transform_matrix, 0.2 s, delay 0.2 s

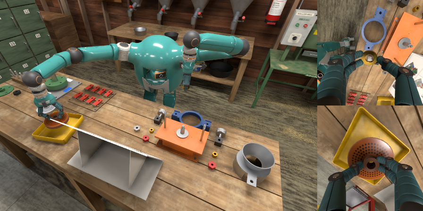R 625 -458 100, -1 0 -100, -62 78 0, 28, tips 0 -22 145, 12 23 146, -12 24 147. L 428 220 244, 0 0 -100, 100 0 0, 30, tips 0 24 145, 12 -24 147, -12 -23 147. Base. Camera 1150 212 726, -74 -14 -66, -18 98 -1
right matrix: -0.785 -0.620 -0.009 0.625 -0.619 0.785 -0.005 -0.458 0.010 0.002 -1.000 0.100; gripper: 0.028; thumb: 0.000 -0.022 0.145; index: 0.012 0.023 0.146; middle: -0.012 0.024 0.147
left matrix: 0.003 1.000 -0.002 0.428 1.000 -0.003 0.002 0.220 0.002 -0.002 -1.000 0.244; gripper: 0.030; thumb: 0.000 0.024 0.145; index: 0.012 -0.024 0.147; middle: -0.012 -0.023 0.147
base: 0.000 0.000 0.000

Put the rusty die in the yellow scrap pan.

right matrix: -0.785 -0.620 -0.009 0.631 -0.620 0.785 -0.005 -0.459 0.010 0.002 -1.000 0.069; gripper: 0.014; thumb: 0.000 0.006 0.132; index: 0.012 0.000 0.136; middle: -0.012 -0.001 0.137
left matrix: 0.003 1.000 -0.002 0.427 1.000 -0.003 0.002 0.221 0.002 -0.002 -1.000 0.244; gripper: 0.015; thumb: 0.000 0.014 0.141; index: 0.012 -0.015 0.144; middle: -0.012 -0.016 0.145
